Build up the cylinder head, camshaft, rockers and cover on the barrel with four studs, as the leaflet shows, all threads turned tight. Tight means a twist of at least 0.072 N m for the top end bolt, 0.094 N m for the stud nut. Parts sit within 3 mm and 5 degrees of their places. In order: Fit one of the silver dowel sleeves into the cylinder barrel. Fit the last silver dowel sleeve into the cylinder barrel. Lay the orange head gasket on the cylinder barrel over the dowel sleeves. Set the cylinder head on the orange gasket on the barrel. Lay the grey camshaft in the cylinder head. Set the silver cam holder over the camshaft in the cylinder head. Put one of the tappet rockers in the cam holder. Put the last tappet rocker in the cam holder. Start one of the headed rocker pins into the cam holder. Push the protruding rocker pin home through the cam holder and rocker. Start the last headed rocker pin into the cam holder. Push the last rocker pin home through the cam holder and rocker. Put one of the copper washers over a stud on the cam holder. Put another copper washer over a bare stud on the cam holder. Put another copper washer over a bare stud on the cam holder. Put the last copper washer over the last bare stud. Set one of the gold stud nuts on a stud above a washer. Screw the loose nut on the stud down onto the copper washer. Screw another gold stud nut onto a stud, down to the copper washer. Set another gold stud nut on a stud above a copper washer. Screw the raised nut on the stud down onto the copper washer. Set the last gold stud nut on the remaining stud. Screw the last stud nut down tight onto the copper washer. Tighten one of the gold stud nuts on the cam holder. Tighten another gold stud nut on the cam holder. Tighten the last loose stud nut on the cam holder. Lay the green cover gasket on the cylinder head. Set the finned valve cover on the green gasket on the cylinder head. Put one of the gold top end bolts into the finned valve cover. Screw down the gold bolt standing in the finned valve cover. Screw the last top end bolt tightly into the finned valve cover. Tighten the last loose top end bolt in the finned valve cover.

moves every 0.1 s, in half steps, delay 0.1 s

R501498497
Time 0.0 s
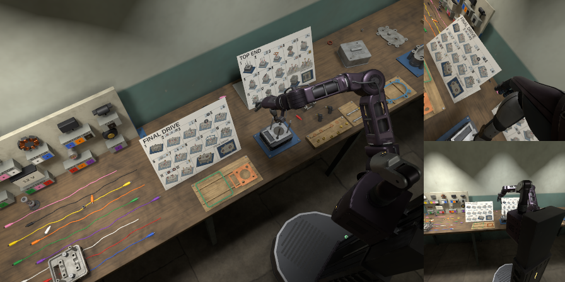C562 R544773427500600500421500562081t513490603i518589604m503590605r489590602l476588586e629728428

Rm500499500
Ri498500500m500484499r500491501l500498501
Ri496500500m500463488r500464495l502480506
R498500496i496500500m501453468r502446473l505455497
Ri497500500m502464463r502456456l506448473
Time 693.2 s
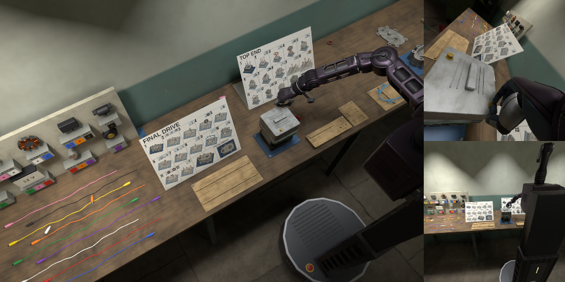C562 R568804457500600500400500500000t515530589i515549591m506536560r492534554l482533549e650729453

R500498496500512500500r500500498
R500500496500518500500m500500497r500500498l500500498e495484498
R500500496500522500500t502515491r500500498l500500498e497492499
R501500497500522500500
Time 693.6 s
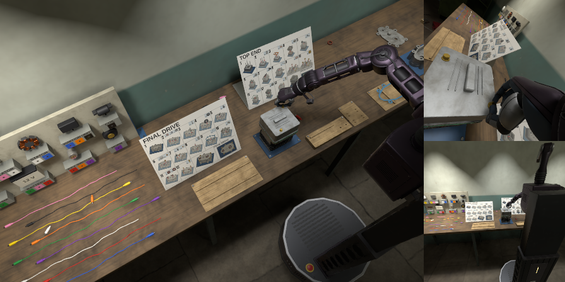C562 R568803457500600500400500508000t515531589i516549591m506536557r492534552l483533547e649727452

R501500497502522499500m500500498r500500498l500501498
R501500497502522499500
R501500497500524500500
R501500497498524501500i503484489m500501498r500501498l500501499
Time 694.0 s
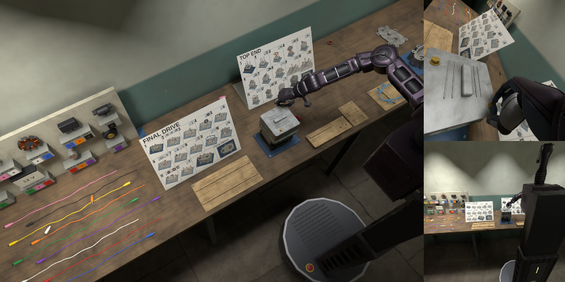C562 R568803457500600501403500524000t514531590i516549592m506536555r492534549l482533544e649726452

R501500497500522500500
R501500497500518500500
hold
hold
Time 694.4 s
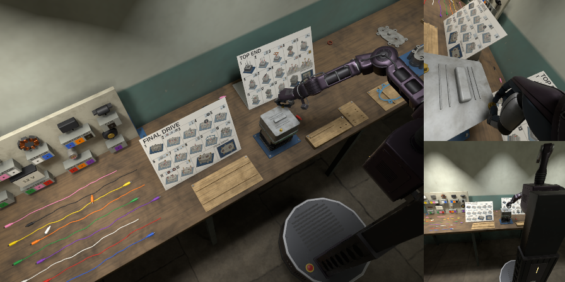C562 R568803457500600500408500539000t513531590i515549592m506537553r492535548l482534543e650728453

Rt505515491r500501499l500501499
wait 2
Rt503509496i502490495
Rt500501500i500499500l500499501
Rt500498500i500502500r500499501
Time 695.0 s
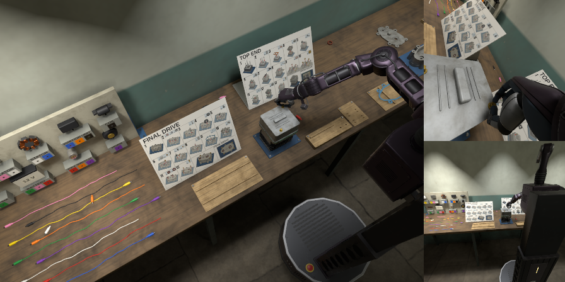C562 R569803457500600500408500540000t513530590i516549592m506537553r492535547l482535542e650728453

Rt500496500i499504500
hold
Rt500497500
R499498498m500499503r500500502l500500501
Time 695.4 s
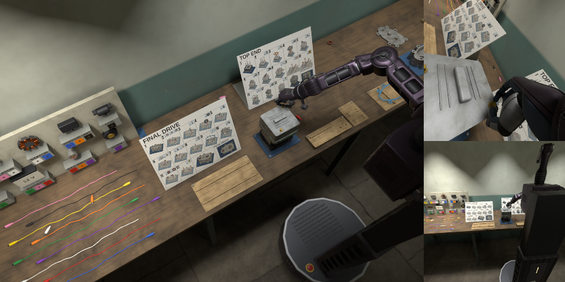C562 R569804457500600500408500540006t513527590i515553592m506537553r492534548l481534543e650729453

Rt501499501m500499506r500498502l500500503
Rm500499506r500499505l501499502
Rm500500505r500500503l501498503
R498492496t501500500m500500504r500500503l501499503
R500476496
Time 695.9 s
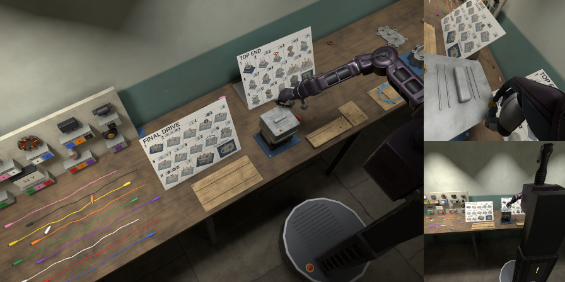C562 R569803457500600500408500540007t514526591i515553592m506536559r492533552l482533546e650729453

R497468477500496500500m500500502r500500502
R491476442500484500500l500500502
R484488416502476499500
R482498404502472499500r500500501e478494491
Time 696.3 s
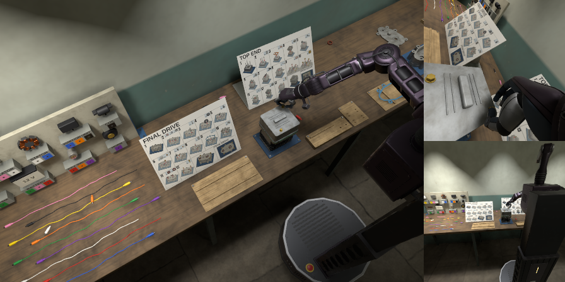C562 R568798452500600500406500535007t514526591i515553592m506536562r492533554l482533549e650726453

R482502399500472500500r500500501e468496490
R482502399500472500500
R487500417500476500500
R494498458
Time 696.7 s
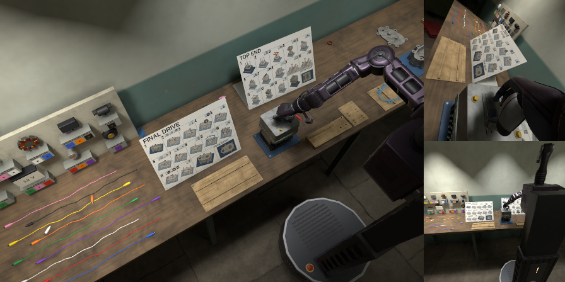C562 R564798431500600501401500515007t514526590i515553592m506536562r492533555l482533550e643725450

R498500487
hold
hold
hold
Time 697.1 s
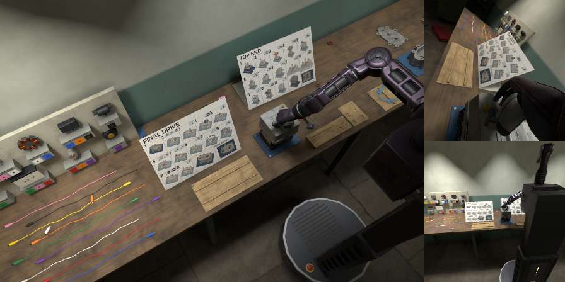C562 R563798426500600501401500510007t514526590i515553592m506536562r492533555l482533550e642726449

R499518498497500499500
R498534501
R498526501
hold
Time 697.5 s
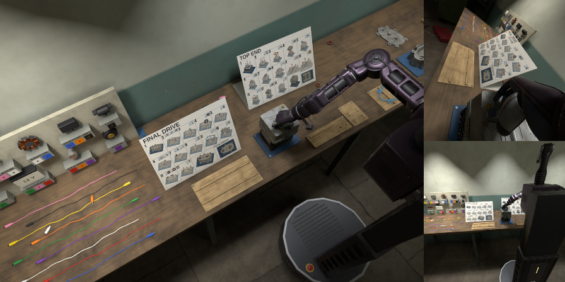C562 R563802426500600499401500510007t514526590i515553592m506536562r492533555l482533550e641728449

hold
hold
hold
Rt500504500i500495500
hold
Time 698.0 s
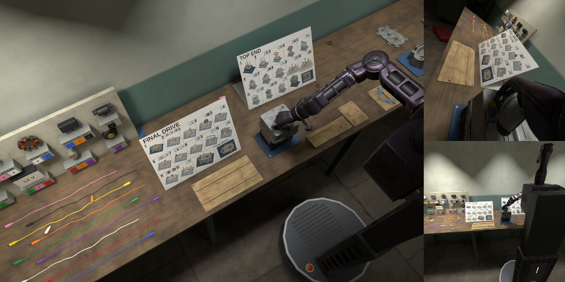C562 R563803426500600500401500510007t514526590i515553592m506536562r492533555l482533550e641729449

Rt500504500i500494500
Rt500503500i501494500
Rt501501499i501496498
Rt501507495i502491493m500500498r500501498l500500498
Rt502514491i503486489m500500497r500500497
Rt502515491i503485489l501500498
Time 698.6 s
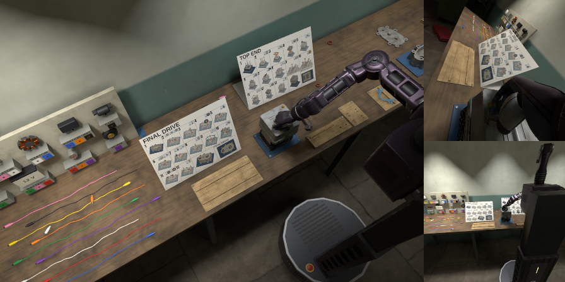C562 R563803426500600500401500510000t515530590i515548592m506536562r492534555l482533550e641729449

Rt502516491i504483489m500500497r500500498l501501498
R501498497500512500500m500500497r500500498
R501498497500526500500r500500498l500500498
R503500496500530500500i504483488m500500497r500500498l500500498
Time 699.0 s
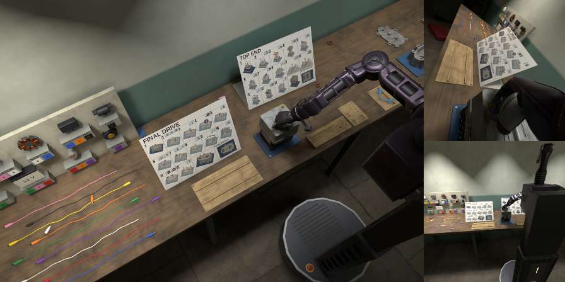C562 R563803426500600499401500516000t514530590i515548592m506536557r492534551l483534547e641730449

R503500496500530500500
R503500496500532500500t503516490m500500497r500500498l500500498
R503500496502532499500e487508491
R503500496502532499500
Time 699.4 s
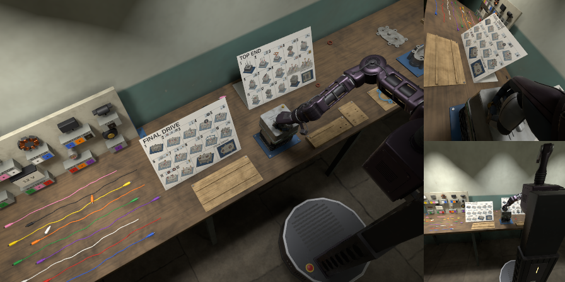C562 R563803426500600499408500539000t514530590i515548592m506536554r492534549l482533545e641734448

R502500495500532500500m500501499r499501499l500501499
R502500495500530500500
R502500495500528500500
R500500496500518500500
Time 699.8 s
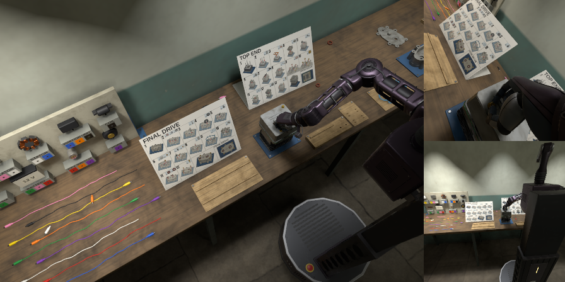C562 R563803426500600500420500559000t514530590i515548592m506537553r491534548l482534543e638736446

Rm500501500r500501499l500501499
hold
hold
hold
R500500496500508500500
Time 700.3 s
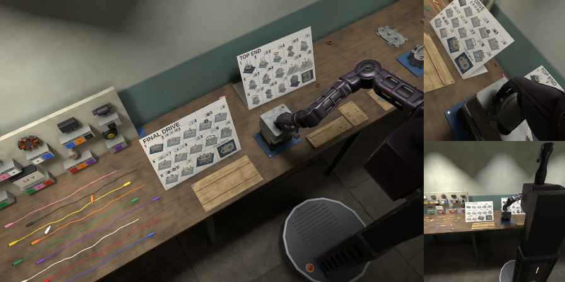C562 R563803426500600500423500564000t514530590i515548592m506538553r492535547l482535543e637737445

R500500496500516500500
R500500496500520500500
R500500496500520500500e487498493
R500500496500520500500e479486490
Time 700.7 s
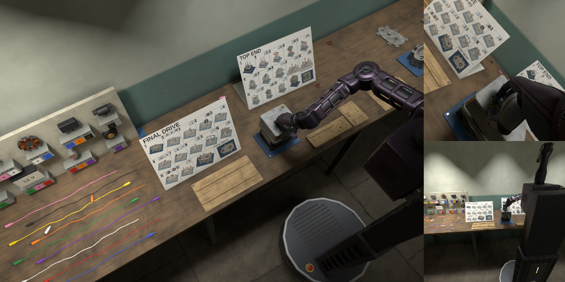C562 R563803426500600499431500572000t514530590i515548592m506538553r492535547l482535543e635739444

R500500496502520499500e479478490
R500500496502518499500e478480489
R500500496499518498500
R500500496500520500500
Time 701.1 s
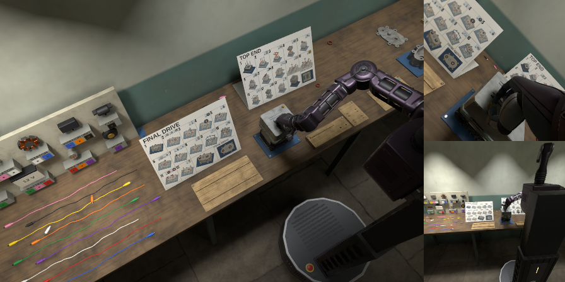C562 R563803426500600500441500581000t514530590i515548592m506538553r492535547l482535543e631735442

R500500496500520500500
hold
hold
hold
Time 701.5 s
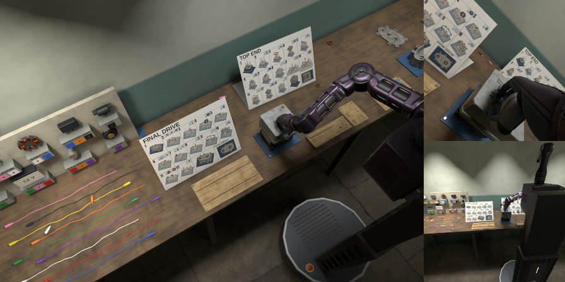C562 R563803426500600499450501587001t514530590i515548592m506538553r492535547l482535543e629736441

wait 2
Rt502509496i502491495
Rt500499500i500499500
Rt500498500i500502500
R500500496t500495500i499504500
Rt500495500i499504499
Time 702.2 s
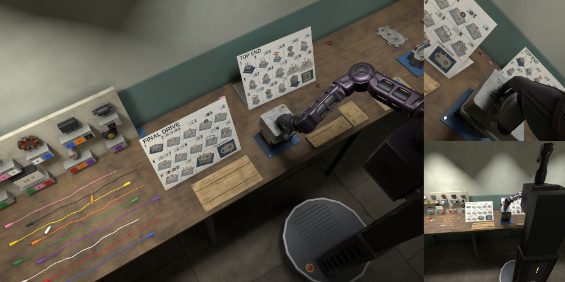C562 R563803426500600499450501587002t513529590i515549593m506538553r492535547l482535543e629736441

Rt500497500
Ri499503500m500499502r500500501l500500501
Rt501501500i500502500m500499505r500499505l501497503
Ri500501500r500499504l500499503
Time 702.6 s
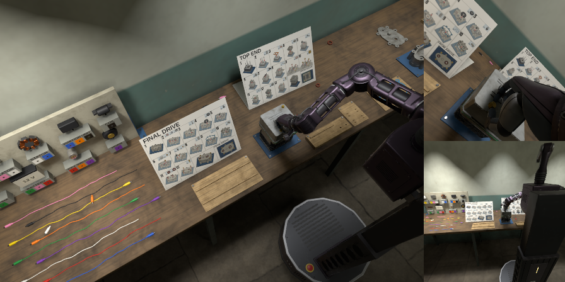C562 R563803426500600499450501587008t513525590i515553592m506538553r492535547l482535543e629736441

Rm500500505l500498505
R499494498500496500500m500500505r500500502
R499484498500486500500l501499503
R499482498500470500500r500500502e514470515
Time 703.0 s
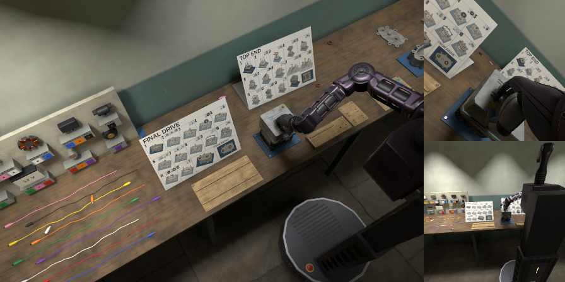C562 R563803426500600499449501586007t514526590i515554592m506537560r492534551l482533548e629736441

R500490500500458500500r500500502l501500501
R502498499500452500500l500500501
R499500498500450500500r500500502
R499498498500448500500e527484518
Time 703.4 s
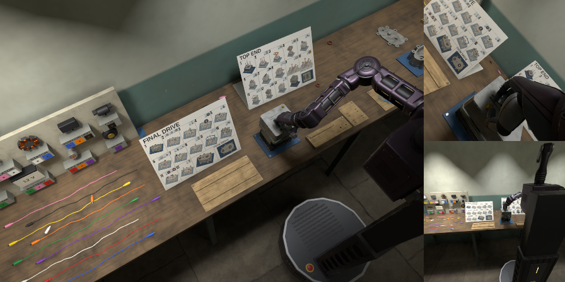C562 R563801426501600500427501568007t514526590i515554592m506537562r492534554l482532549e634731444

R499498498500448500500
R499500498498450501500m500500501e520480512
R500500500498452501500
R499498498500450500500e522492511
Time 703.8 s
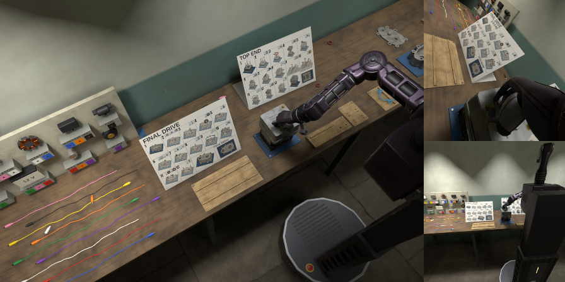C562 R563801426501600500407501535007t514526590i515554592m506537562r492534555l482532550e638727448

R499498498500448500500e515504508
R499504498500456500500e512506505
R500514500501472502500
R499518498500484500500e505516502
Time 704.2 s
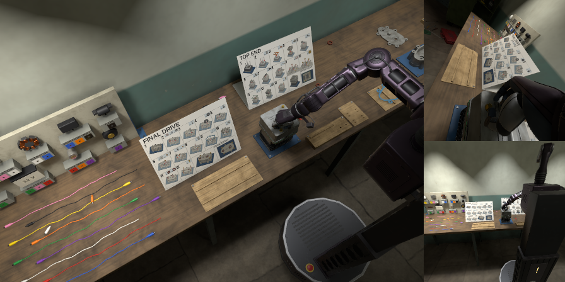C562 R563801426501600500400501500007t514526590i515554592m506537562r492534555l482532550e642727449

Re503512501
hold
hold
hold
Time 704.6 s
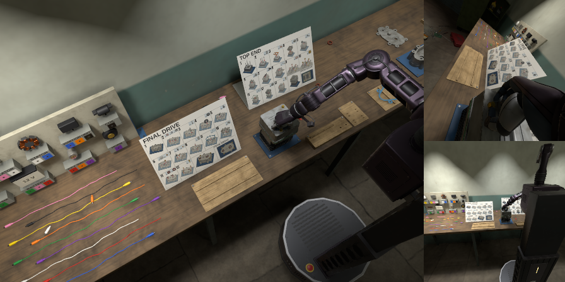C562 R563803426501600499400500493007t514526590i515554592m506537562r492534555l482532550e642729449

hold
Rt500504500i500494499
hold
Ri501495500
Rt500502500i500501500
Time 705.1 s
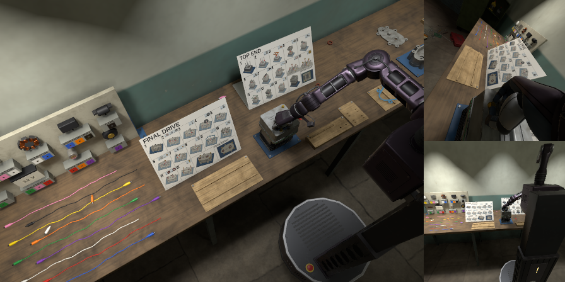C562 R563803426501600499400501493002t514529590i515550592m506537562r492534555l482532550e642729449

R501500497t500502500i500501500
Rt501500499i501496498
Rt501507496i502489495m500500498r500500498l500501498
Rt502513492i503484490m500500497l501500498
R501500497500506500500t502514492i503484490r500500498l501500498
R501500497500514500500t502515491i503483489m500500497r500500498l501501498
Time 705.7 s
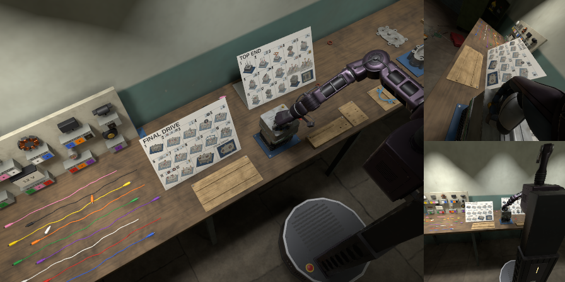C562 R563803426501600499400501493000t515530589i516549592m506537561r492534554l482533548e642729449

R501500497501520502500t502514492i503484490m500500497r500500498l501500498
R501500497501524502500t502515491i503483489r500500498l500500498
R501500497500524500500m500500497r500500498l500500498
R501502497500524500500r500500498
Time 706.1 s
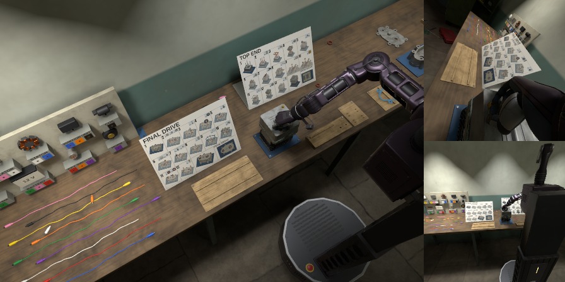C562 R563803426500600500400500506000t514530590i516549592m506537557r492534551l483533546e643732450

R501502497500524500500i503483488m500500498r500500498l500500498
R501502497500522500500m500500498r500500498l500501498
R501502497499520498500
R502502499501514497500
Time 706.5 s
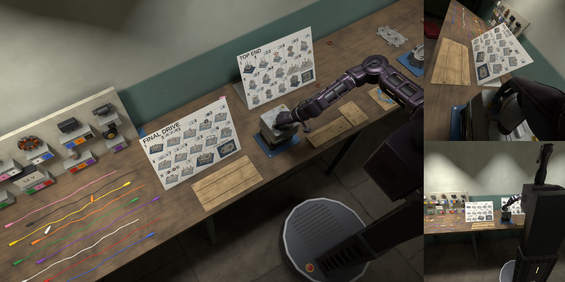C562 R563803426500600499403500524000t513530590i516549592m506537555r492534549l482533544e643736449

R502502499502510499500t504515491m500501498r500501499l500501499e494498496
R502502499500508500500
R502502499500508500500
R502502499500508500500
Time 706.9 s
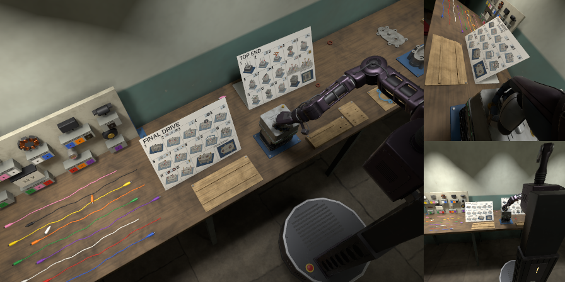C562 R563803426500600500405500532001t513530590i516549592m506538553r492535548l482535543e642736448

R501502497500508500500t505516491r499501499
R501502497500508500500
R501502497500508500500
R501502497500508500500
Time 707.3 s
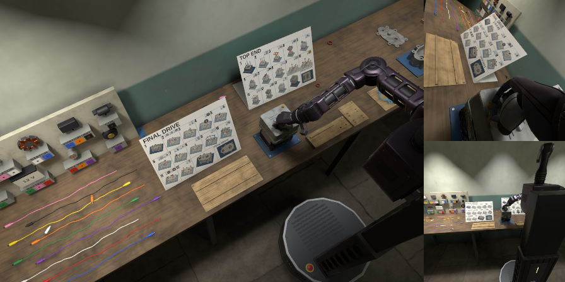C562 R563803426500600499407500538001t513530590i516549592m506538552r491535547l482535542e642737448

R501502497502508499500
R501502497500508500500
hold
R499500498500500500500
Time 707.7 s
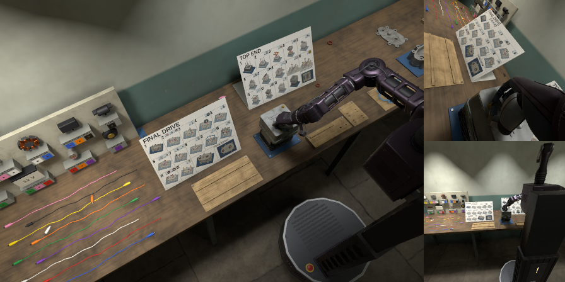C562 R563803426500600500410500543001t512530590i516549592m506538552r491536547l482535542e641738448

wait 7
Rt506516491r500501500
hold
Rt506515491
Rt503508496i501491495
Rt499500500i500501500r500499500
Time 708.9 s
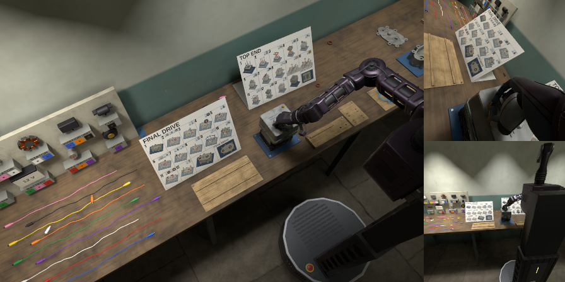C562 R563803426500600499410500543001t513530590i516549592m506538552r491536547l482535542e641738448

Rt500498500i500503500
R501500497t500495500i500505500
hold
Rt501498500i500503500m500499502r500500501l500500501
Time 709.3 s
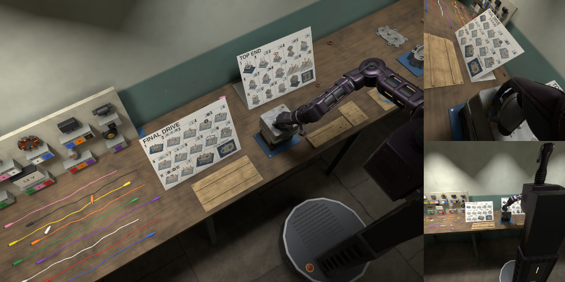C562 R563803426500600499410500543004t513528590i516551592m506538552r491535547l482535542e641738448

Rm500499505r500499503l500499503
Rt501500500i499500499l500498505
Rm500500505r500499506l500499503
Rm499500505
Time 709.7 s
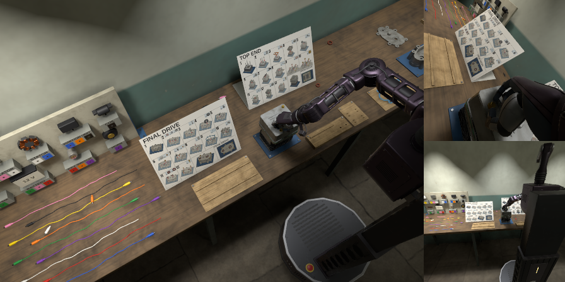C562 R563803426500600499410500543007t513526590i515554592m506537556r492534549l482534545e641738448

R499494498500492500500t501500500l501500501
R499484498500480500500m500500503r500500502l500500502
R499484498502466499500l500500501
R499492498502454499500r500500501l500500501
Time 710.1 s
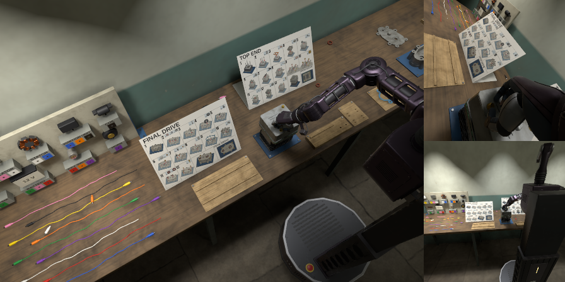C562 R563802426500600499407500537007t514525590i515554591m505537561r492534554l482533547e642736448

R499504498500458500500m500500501r500500501l501500501
R499516498500470500500e501490502
R499516498501484502500l500500501e497496499
R499508498501494502500
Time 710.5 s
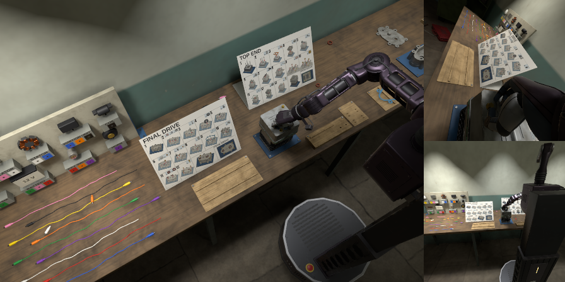C562 R563802426500600500400500508007t515526590i515554591m505537562r492534555l482533549e643733449

R501502497500498500500
hold
hold
Ri500499500l501499501
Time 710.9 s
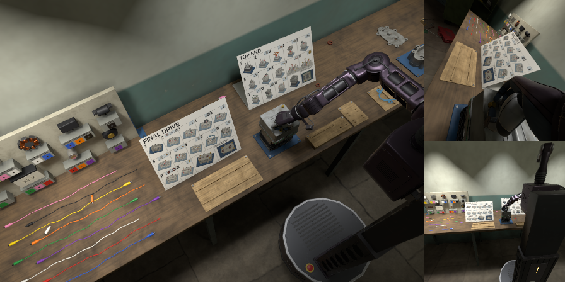C562 R563803426500600500400500505007t515526590i515554591m505537562r492534556l482533549e643732449

Rt500504500i500495500
hold
Ri501495500
Rt500502500i500499500
Rt500502500i500501500
Rt500501499i500496498
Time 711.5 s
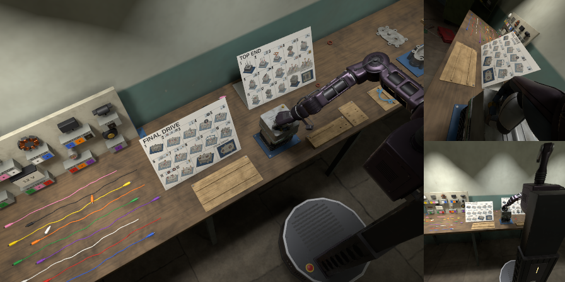C562 R563803426500600500400500505002t515530590i515550592m505537562r492534556l482532550e643732449

Rt501508495i502488494m500500498r500500498l500500498
Rt502515491i504482489m500500497
R499500498500506500500t502516490i504482488r500500497l501500498
R501500497500516500500t502518489i504481487m500500497l501501498
R501500497500522500500t503518489r500500498
R501500497500524500500m500500497r500500498l500500498
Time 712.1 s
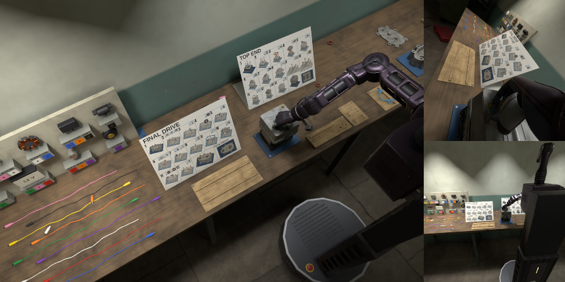C562 R563803426500600500401500511000t514530590i515548592m506537559r492534553l483533548e643734449

R501500497500522500500i504481486r500500498l500500498
R501500497500522500500
R501502497500524500500m500500498r500500498l500500498
R501502497500524500500
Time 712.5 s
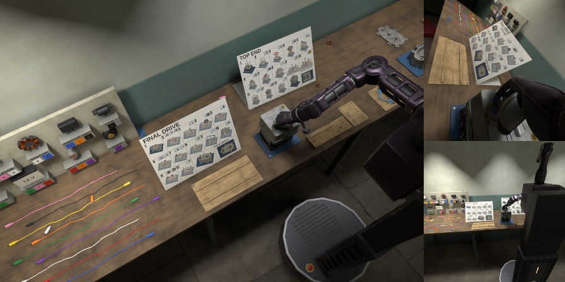C562 R563803426500600500404500528000t513530590i516548592m506537556r492534551l482533545e643737449

R501502497500516500500
R501502497500508500500m500500498r500501498l500501499
hold
hold
